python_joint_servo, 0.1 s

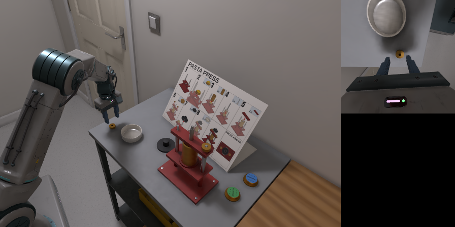R joints -22 39 27 94 -21 52 -49, 475 355 921, 1 0 -100, -96 -27 -1, 46. Torso joints 505. Camera 240 -465 1641, 43 63 -65, 84 -55 2
arm.servo_j([-0.381, 0.675, 0.469, 1.645, -0.375, 0.908, -0.847])
arm.gripper.move(0.046)
torso.move(0.505)

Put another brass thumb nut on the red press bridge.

arm.servo_j([-0.384, 0.683, 0.464, 1.655, -0.380, 0.892, -0.843])
arm.gripper.move(0.043)
